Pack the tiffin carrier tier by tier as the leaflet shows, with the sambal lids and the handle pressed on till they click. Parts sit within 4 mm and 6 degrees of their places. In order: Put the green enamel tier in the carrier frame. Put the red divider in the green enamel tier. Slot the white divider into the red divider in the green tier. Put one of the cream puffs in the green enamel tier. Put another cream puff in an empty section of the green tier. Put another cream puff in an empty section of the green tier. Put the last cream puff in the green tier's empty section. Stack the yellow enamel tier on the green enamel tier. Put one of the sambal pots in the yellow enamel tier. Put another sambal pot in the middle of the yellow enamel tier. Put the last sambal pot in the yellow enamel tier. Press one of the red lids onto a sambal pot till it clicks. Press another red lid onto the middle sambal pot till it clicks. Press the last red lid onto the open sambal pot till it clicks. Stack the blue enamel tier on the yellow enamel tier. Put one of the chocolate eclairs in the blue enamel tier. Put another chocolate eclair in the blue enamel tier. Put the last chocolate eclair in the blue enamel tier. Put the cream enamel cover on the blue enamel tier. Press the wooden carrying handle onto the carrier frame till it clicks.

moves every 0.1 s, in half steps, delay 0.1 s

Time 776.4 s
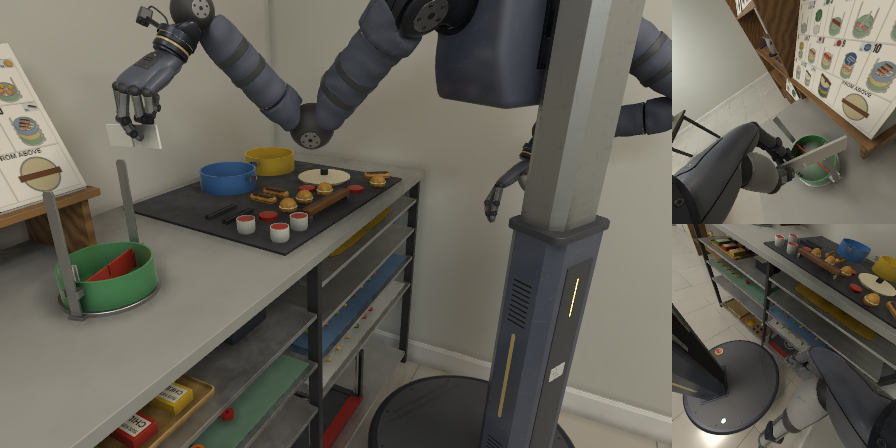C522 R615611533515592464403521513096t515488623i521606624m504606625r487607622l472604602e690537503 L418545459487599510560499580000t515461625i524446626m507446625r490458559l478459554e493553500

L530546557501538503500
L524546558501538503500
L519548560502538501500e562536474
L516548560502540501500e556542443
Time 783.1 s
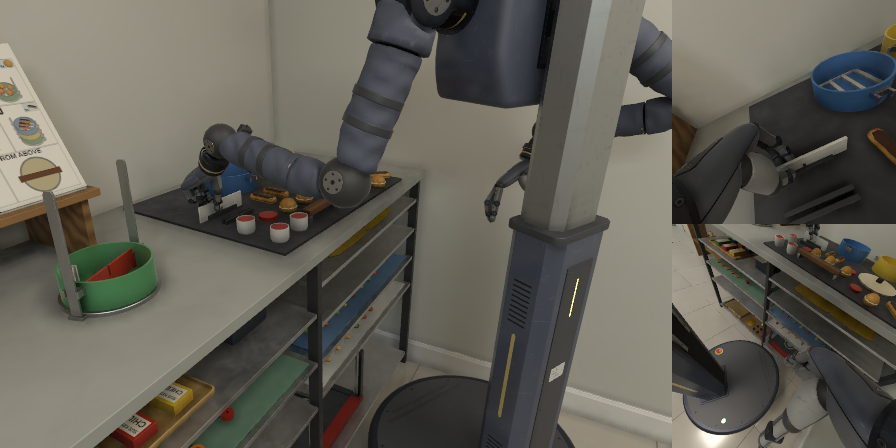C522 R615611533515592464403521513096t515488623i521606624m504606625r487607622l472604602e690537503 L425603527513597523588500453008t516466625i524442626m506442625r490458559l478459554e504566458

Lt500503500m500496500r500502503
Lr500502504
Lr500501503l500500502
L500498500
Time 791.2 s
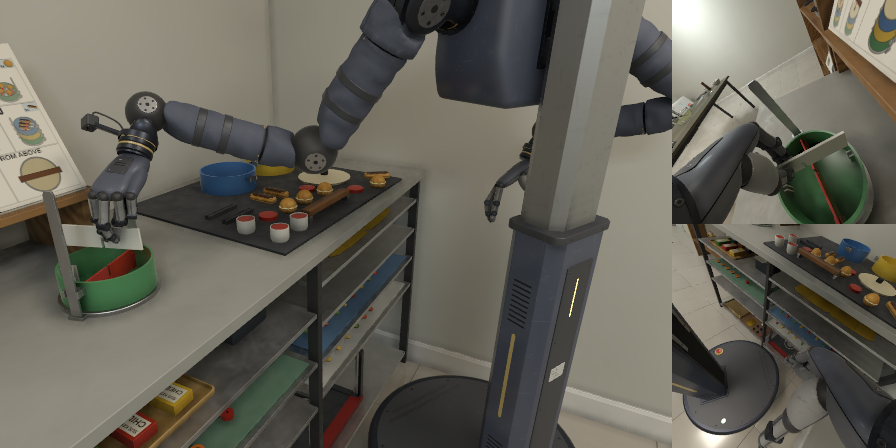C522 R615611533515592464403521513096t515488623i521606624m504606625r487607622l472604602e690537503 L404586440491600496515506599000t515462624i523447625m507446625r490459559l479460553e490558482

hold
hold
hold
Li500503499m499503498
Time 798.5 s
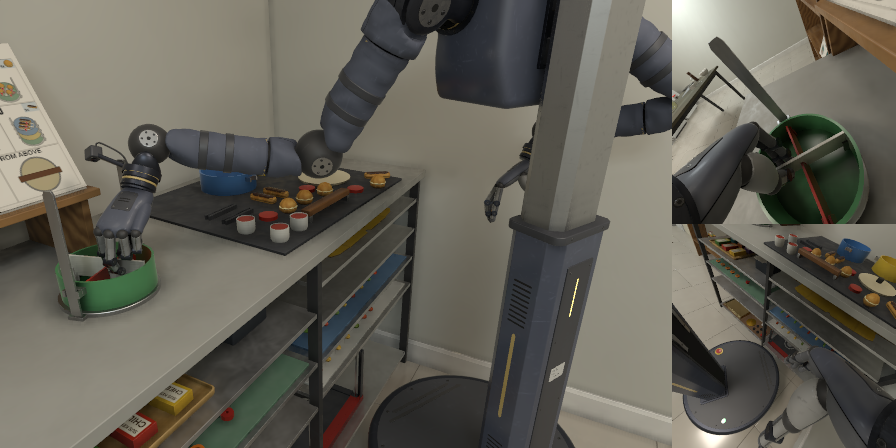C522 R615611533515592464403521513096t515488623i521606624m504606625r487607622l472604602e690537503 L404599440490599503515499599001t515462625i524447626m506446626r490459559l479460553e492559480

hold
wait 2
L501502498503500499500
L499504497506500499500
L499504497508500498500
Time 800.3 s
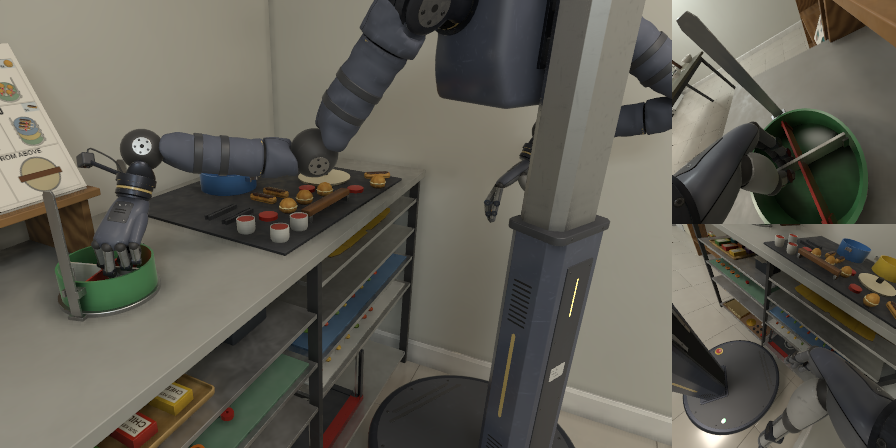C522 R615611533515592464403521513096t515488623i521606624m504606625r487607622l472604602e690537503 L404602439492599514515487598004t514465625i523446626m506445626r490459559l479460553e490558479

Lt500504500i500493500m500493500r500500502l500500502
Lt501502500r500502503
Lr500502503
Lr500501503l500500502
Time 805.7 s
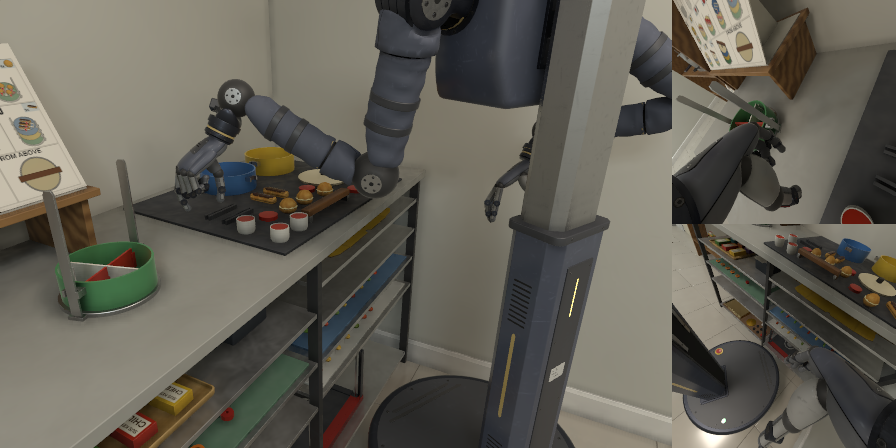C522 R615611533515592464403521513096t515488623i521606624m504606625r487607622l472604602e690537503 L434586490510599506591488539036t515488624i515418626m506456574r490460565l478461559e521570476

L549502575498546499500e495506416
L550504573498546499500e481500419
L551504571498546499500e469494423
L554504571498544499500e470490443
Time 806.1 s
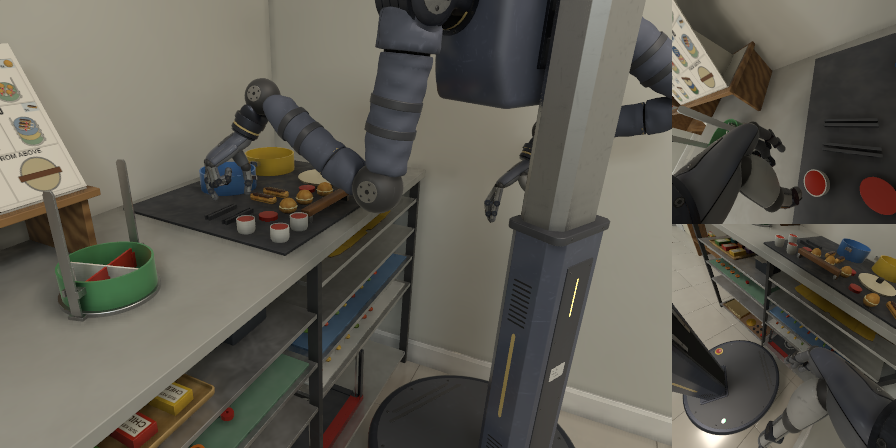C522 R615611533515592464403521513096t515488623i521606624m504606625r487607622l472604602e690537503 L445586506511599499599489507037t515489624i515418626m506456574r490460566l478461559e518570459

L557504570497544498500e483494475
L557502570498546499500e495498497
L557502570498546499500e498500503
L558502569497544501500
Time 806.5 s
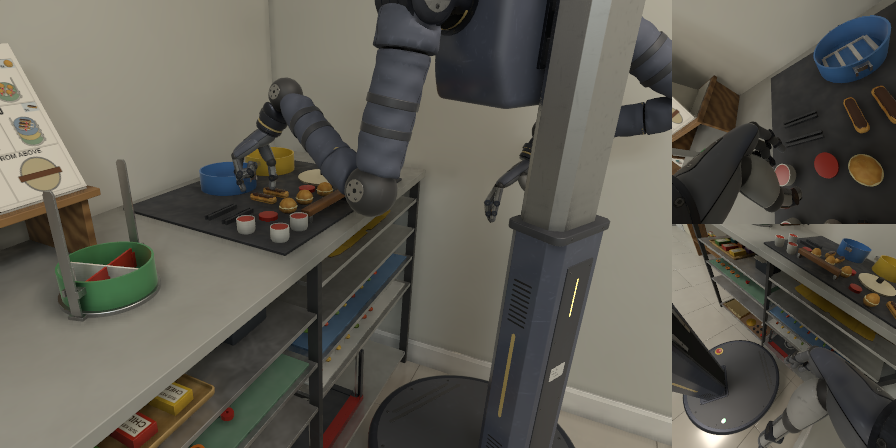C522 R615611533515592464403521513096t515488623i521606624m504606625r487607622l472604602e690537503 L456587519511599494597488478037t515489624i515418626m506456574r490460566l478461559e516570456

L559502567497544501500
L560502565499546502500
L562504566499546502500
L563504565499544502500
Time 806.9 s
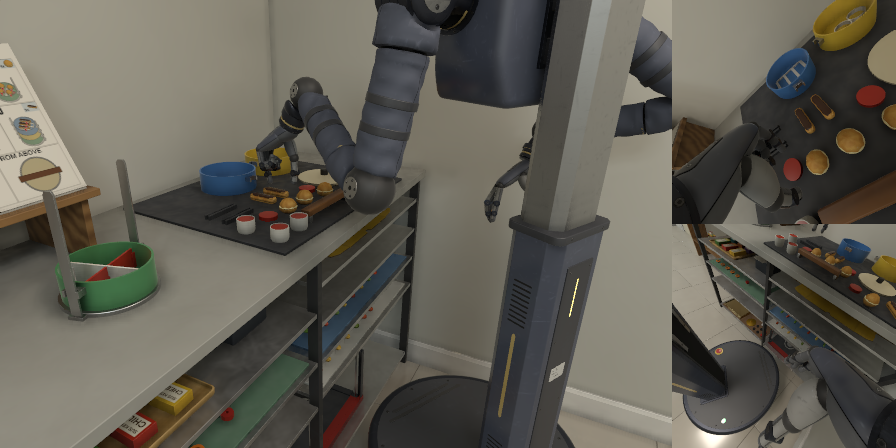C522 R615611533515592464403521513096t515488623i521606624m504606625r487607622l472604602e690537503 L470588535506599488582488444037t515489624i515418626m506456574r490460566l478461559e515570459

L564502563497544501500
L566502564499546502500
L566502564499546502500e485498524
L567502562499546502500e463492521
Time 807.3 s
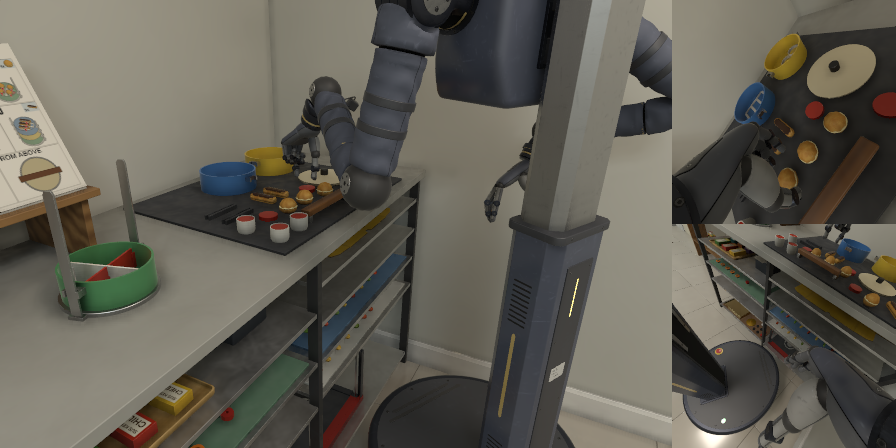C522 R615611533515592464403521513096t515488623i521606624m504606625r487607622l472604602e690537503 L483588547500599485562488422037t515489624i515418626m506456574r490460566l478461559e514569463

L566504560499544502500e462490525
L567504558499544502500
L569502559499546502500
L571502560501546503500
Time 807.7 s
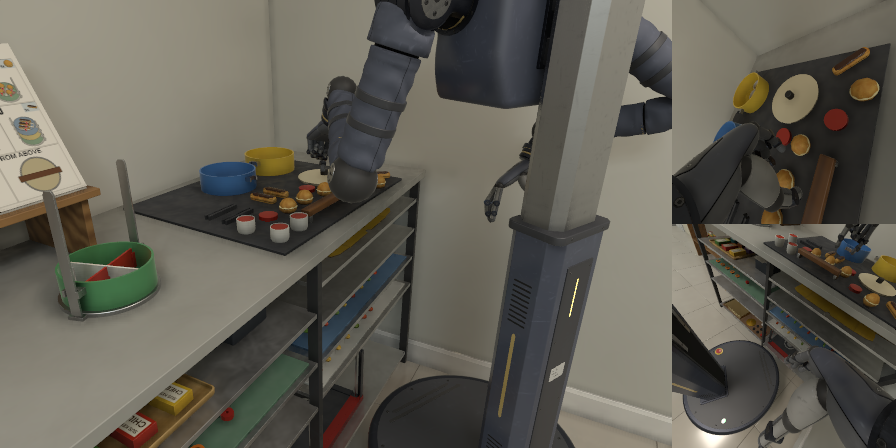C522 R615611533515592464403521513096t515488623i521606624m504606625r487607622l472604602e690537503 L497589560493599484533487407037t515489624i515418626m506456574r490460566l478461559e508568469

L572502558501544503500e475486543
L570502557501544503500e471482545
L568504556501546503500e472480551
L573504557502546501500e471476555
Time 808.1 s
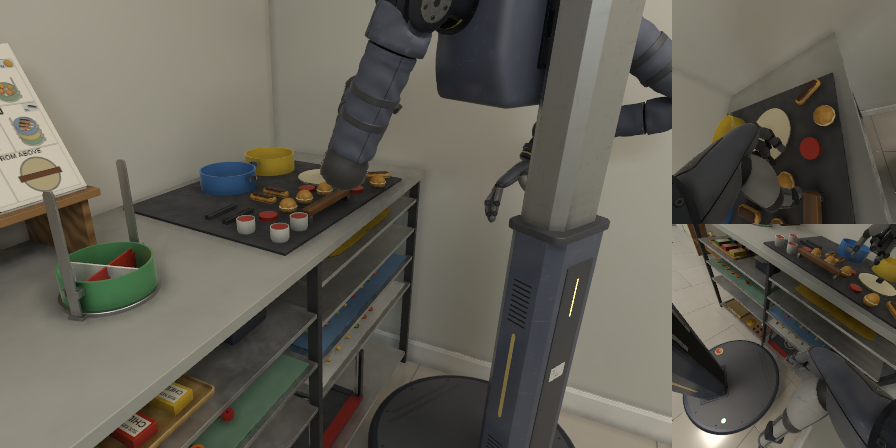C522 R615611533515592464403521513096t515488623i521606624m504606625r487607622l472604602e690537503 L512589572485598487501487401037t515489624i515418626m506456574r490460566l478461559e504565479

L571502556502544501500e465468558
L565502551502540501500e480472556
L556502546502536501500
L543500533502528501500
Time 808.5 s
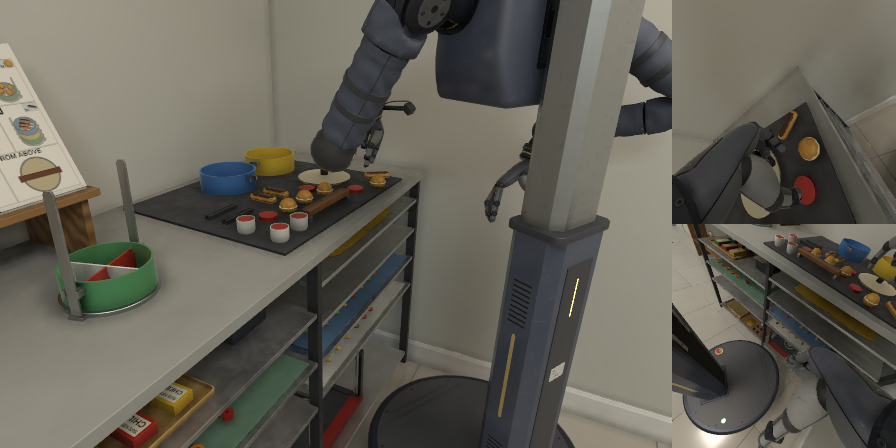C522 R615611533515592464403521513096t515488623i521606624m504606625r487607622l472604602e690537503 L527590585480598494467487406037t515489624i515418626m506456574r490460566l478461559e500559494

L529498521503518499500
L514500511501508498500
hold
L498500499500500500500
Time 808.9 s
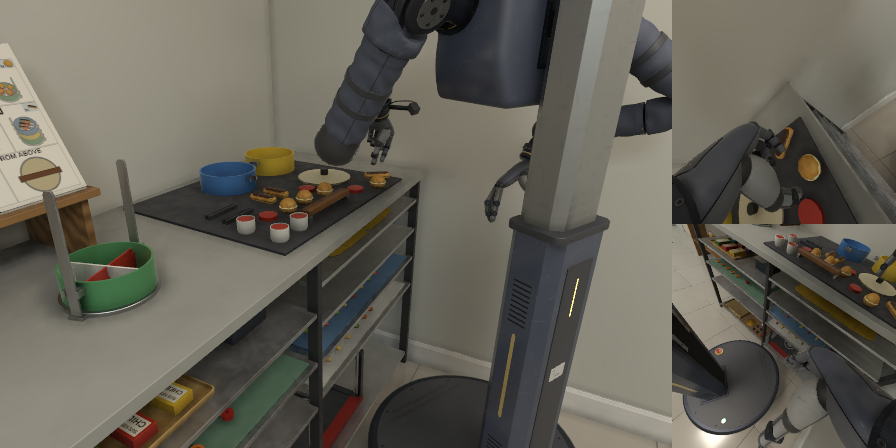C522 R615611533515592464403521513096t515488623i521606624m504606625r487607622l472604602e690537503 L531590589479598496459488410037t515489624i515418626m506456574r490460566l478461560e501558498

hold
hold
hold
L498516499
L497536498
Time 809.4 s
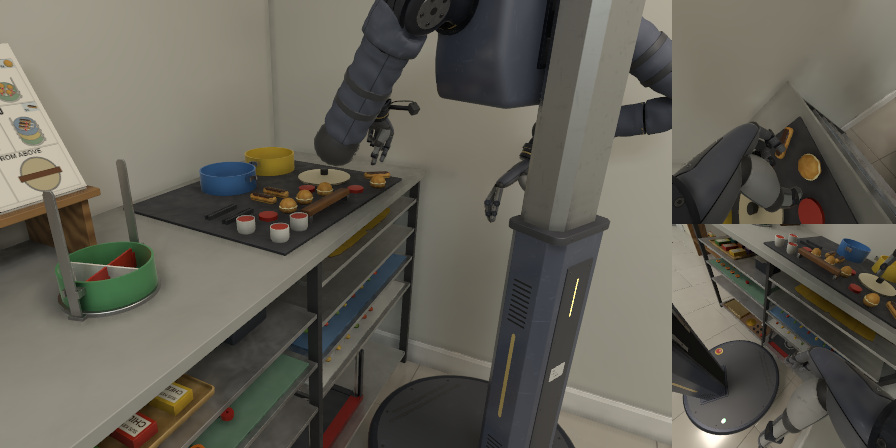C522 R615611533515592464403521513096t515488623i521606624m504606625r487607622l472604602e690537503 L531590588479598496459488410037t515489624i515418626m506456574r490460566l478461559e501558497

L497552498
L497556501
L500548500
L501534498
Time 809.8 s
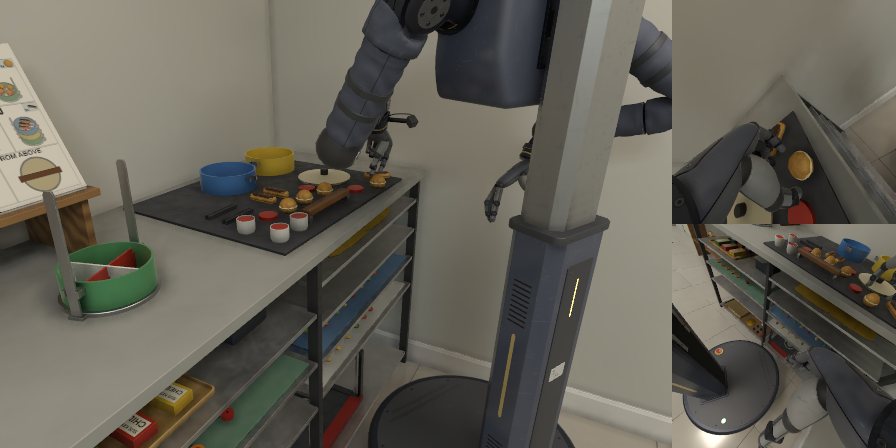C522 R615611533515592464403521513096t515488623i521606624m504606625r487607622l472604602e690537503 L530601588479598496459487410037t515489624i515418626m506456574r490460566l478461560e502560495

L500516500
L500504500
hold
Lt500496500i500504500
Lt500495500i500505500
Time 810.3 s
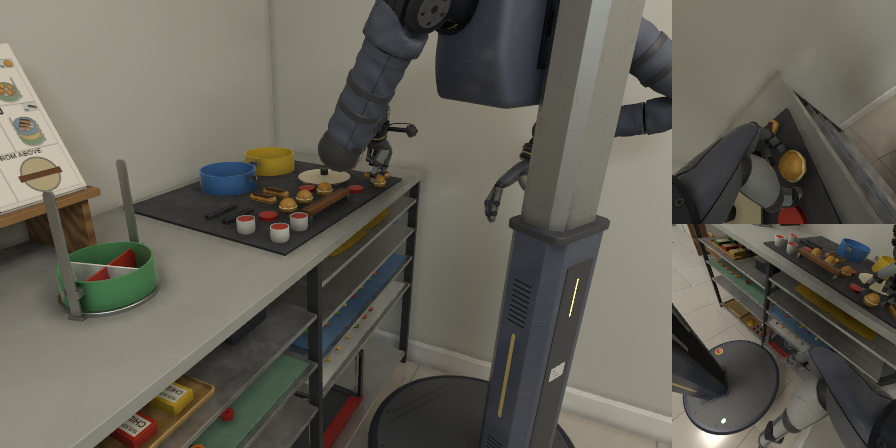C522 R615611533515592464403521513096t515488623i521606624m504606625r487607622l472604602e690537503 L531604588479598496459488410037t515489624i515418626m506456574r490460566l478461560e503560494

Lt500495500i500505500
Lt500496500i500505500
Lt500496500i500505500
Lt500496500i500505500
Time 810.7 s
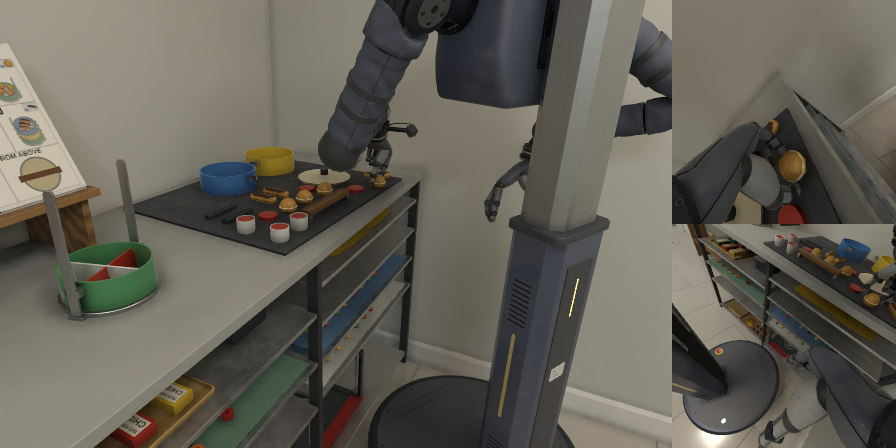C522 R615611533515592464403521513096t515488623i521606624m504606625r487607622l472604602e690537503 L531604588479598496459488410028t515483624i515424626m506457574r490460566l478461560e503560494

Lt500496500i500505500
Lt500496500i500503500
Lt500497499i500504499
Lt500496499i500506499m500500497r500500498l501500498
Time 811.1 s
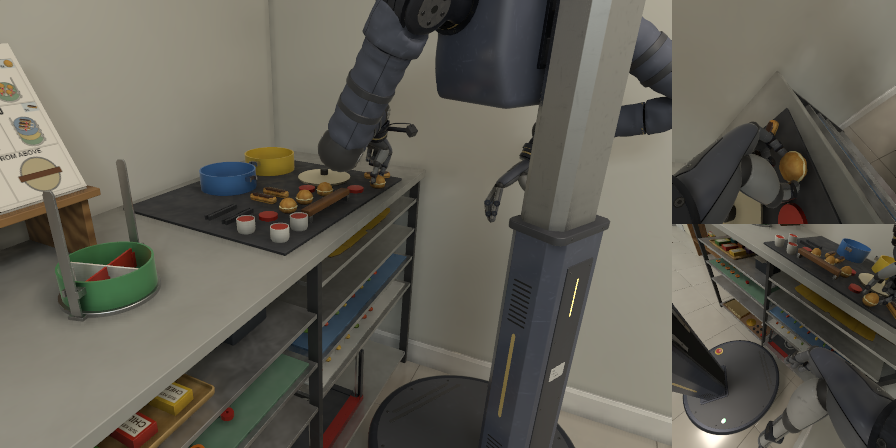C522 R615611533515592464403521513096t515488623i521606624m504606625r487607622l472604602e690537503 L531604588479598496459488410024t515481625i515427626m506457574r490460566l478461560e503560494

Lt500494499i500507499r500500497
L500490500m500500497l501500497
L500476500m500500497r500500497
L500464500t501494499i501505499m500500497l500500498
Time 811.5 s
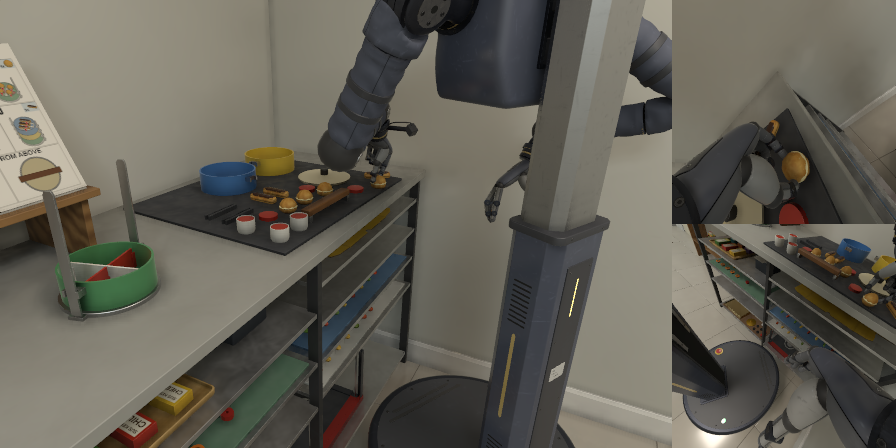C522 R615611533515592464403521513096t515488623i521606624m504606625r487607622l472604602e690537503 L531603588479598496459488410019t515478624i515431625m506457570r490460563l479461557e503560495

L500456500i500503500r500499498l500499498
L500454500500502500500t500498500i500503500m500499499
L500460500t500499501i500502501m500500506r500500505l500501504
L500470500t500498501i500503500l500501505
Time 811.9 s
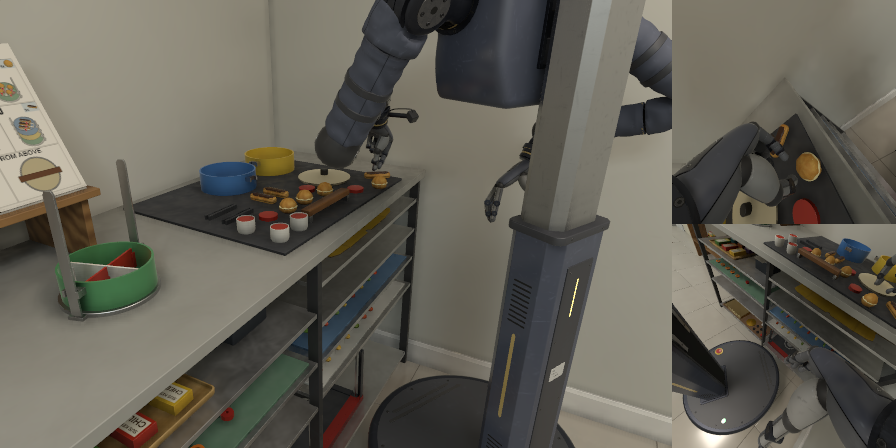C522 R615611533515592464403521513096t515488623i521606624m504606625r487607622l472604602e690537503 L531593588479598497458488410012t515473624i516435625m506457569r491460562l479460556e501558496

L500480500t500497501i500504500
Lt500496500i500505500
Lt500495500i500504500
L500500500t499495500i500505500
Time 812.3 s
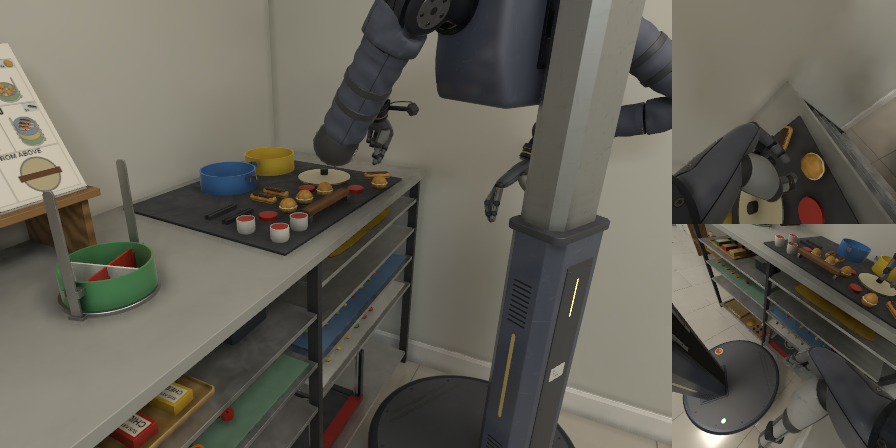C522 R615611533515592464403521513096t515488623i521606624m504606625r487607622l472604602e690537503 L531591588479598496458488410006t515469624i516440625m506457574r490460566l479461560e500558497

Lt500496500i501505500
Lt500496500i501505500
Lt500495500i501505500
Lt500499500i500502500
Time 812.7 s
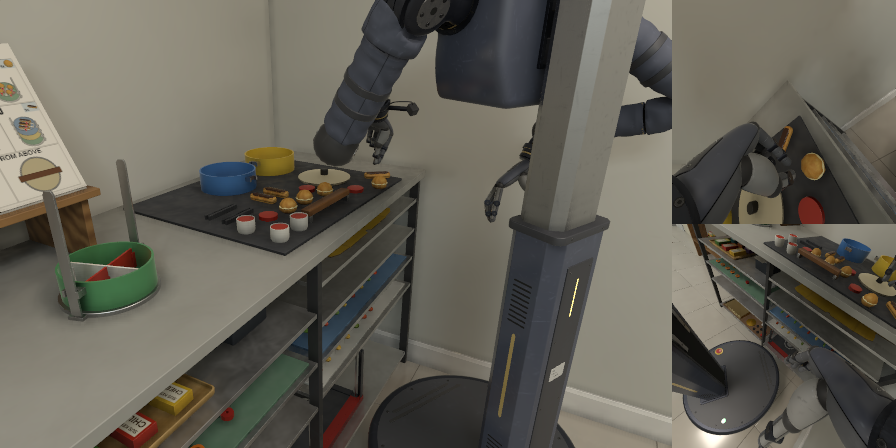C522 R615611533515592464403521513096t515488623i521606624m504606625r487607622l472604602e690537503 L531591588479598496458488410000t515464624i517446626m506457574r490460566l479461560e500558497

Lt500510500i499487500
Lt500519500i498476500
Lt500524500i499473500
hold
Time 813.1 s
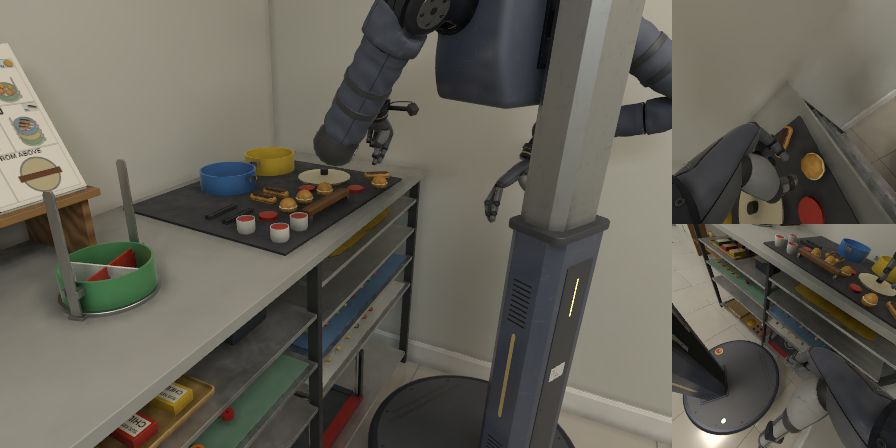C522 R615611533515592464403521513096t515488623i521606624m504606625r487607622l472604602e690537503 L531591588479598496458488410024t515480625i515425626m506457574r490460566l479461560e500558497

hold
hold
hold
hold
L502512497
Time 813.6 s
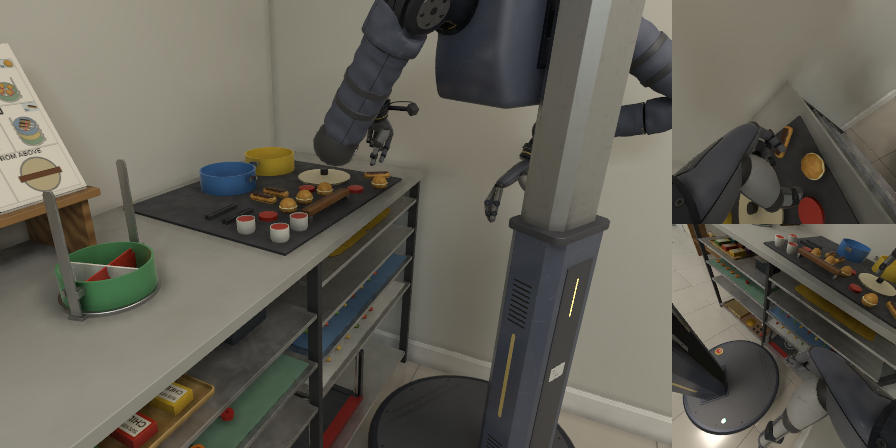C522 R615611533515592464403521513096t515488623i521606624m504606625r487607622l472604602e690537503 L531591588479598496458488410037t515490624i515418626m506457574r490460566l479461560e500558497

L505528492
L505544492
L506556494
L505552496
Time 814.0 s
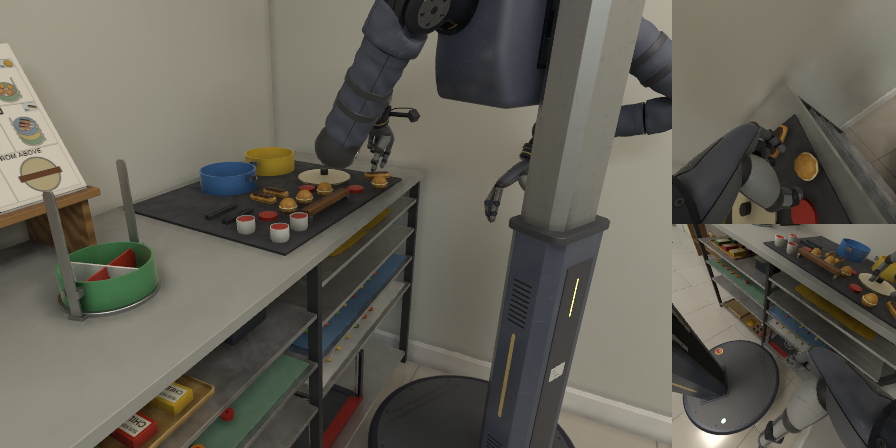C522 R615611533515592464403521513096t515488623i521606624m504606625r487607622l472604602e690537503 L532597587479598496459488410038t515490624i515418626m506457574r490460566l479461560e502560494

L503538499
L500522500
hold
hold
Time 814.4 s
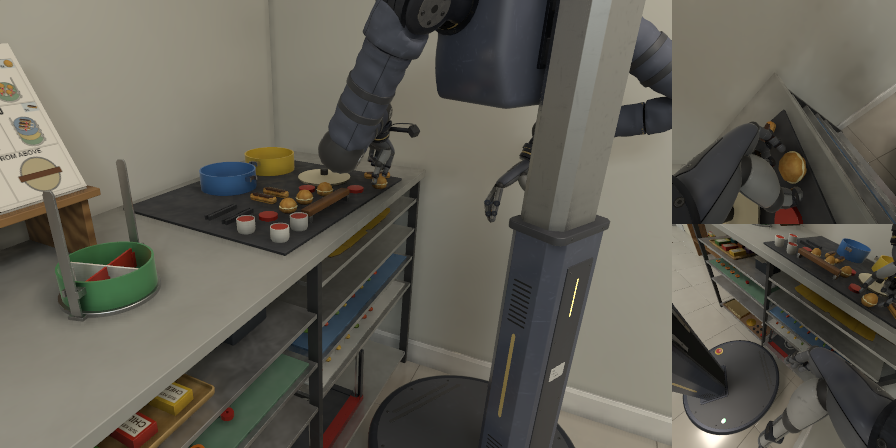C522 R615611533515592464403521513096t515488623i521606624m504606625r487607622l472604602e690537503 L532605587479598496458488410038t515490624i515418626m506457574r490460566l479461560e503561493

Lt500498500i500501500
Lt500494500i500504500
hold
Lt500496500i500505500
Lt500496500i500505500
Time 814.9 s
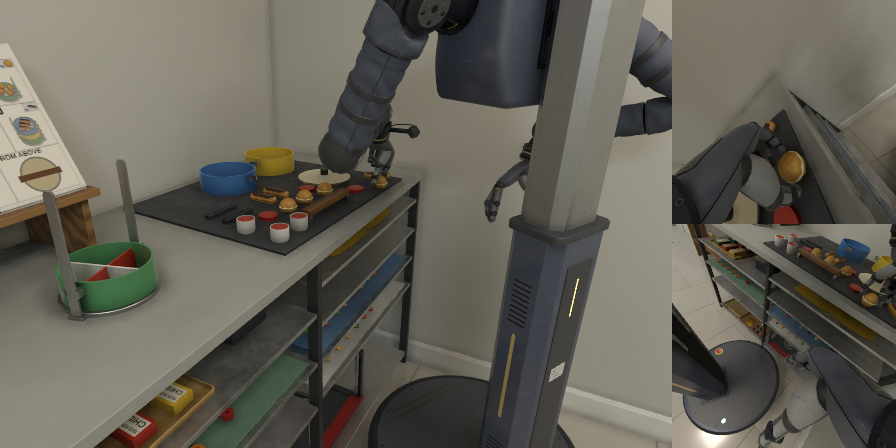C522 R615611533515592464403521513096t515488623i521606624m504606625r487607622l472604602e690537503 L532605586479598496458488410031t515485624i515421626m506457574r490460566l479461560e503561493

Li500506500
Lt500496500i500506500
Lt500496500i500506500
Lt500497499i500504499
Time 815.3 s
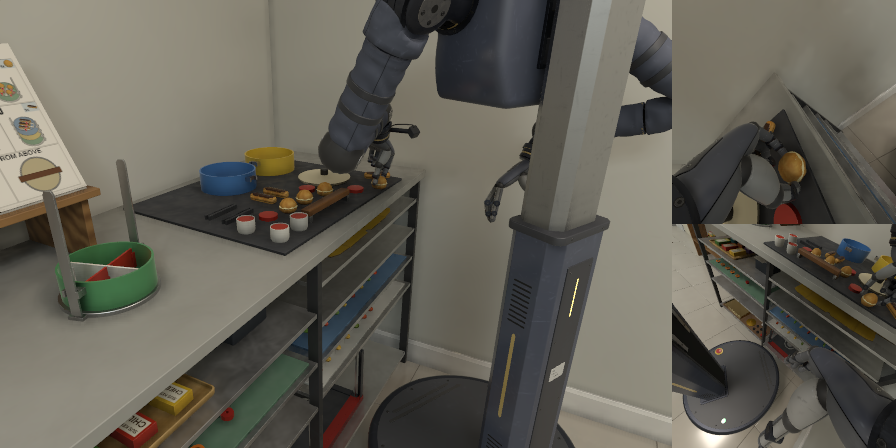C522 R615611533515592464403521513096t515488623i521606624m504606625r487607622l472604602e690537503 L532605586479598496458488410025t515482625i515427626m506457574r490460566l479461560e503561493

Lt500496499i500505499m500500497r500500498l500500498
Lt500494499i500506499r500500497
Lm500500497l501500497
Lm500500497r500500497
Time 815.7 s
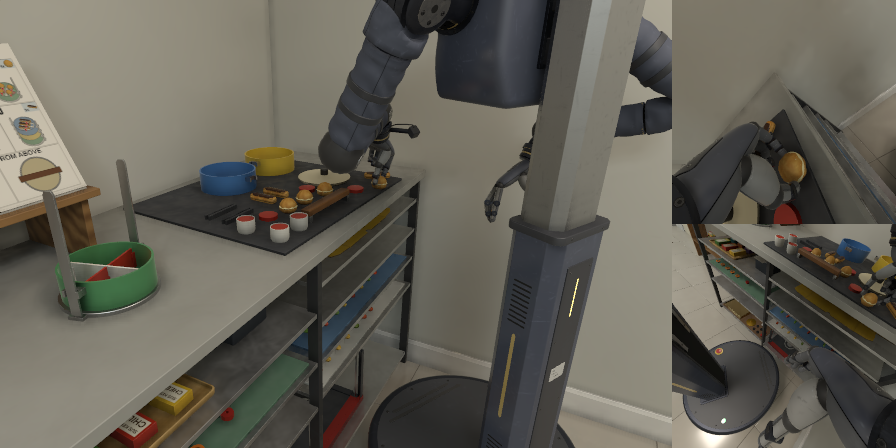C522 R615611533515592464403521513096t515488623i521606624m504606625r487607622l472604602e690537503 L532605586479598496458488410024t515481624i515428626m506457571r491460563l479461557e503561493

hold
Li501506499r499499498l500499498
Lt500493500m500500499
L500496500
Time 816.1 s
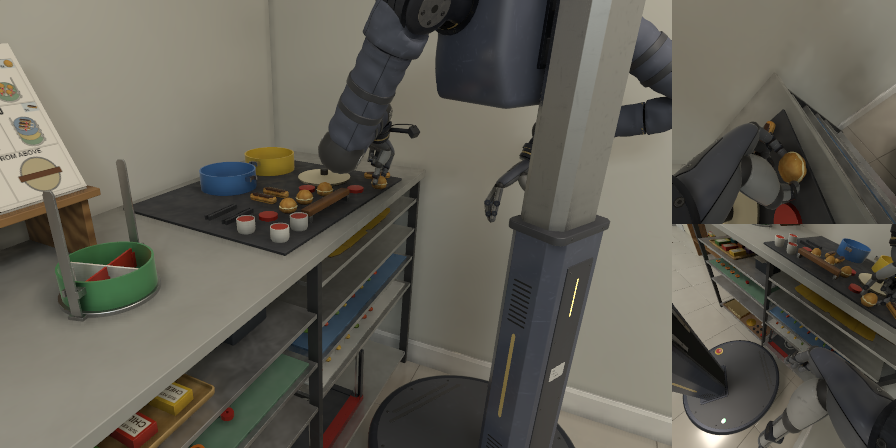C522 R615611533515592464403521513096t515488623i521606624m504606625r487607622l472604602e690537503 L532605586479598496458488410024t515481624i515428626m506457569r490459561l479460555e503561493

L500490500t500493499r500499499
L500482500i501507499m500499499
L500478500l500500499
L500472500
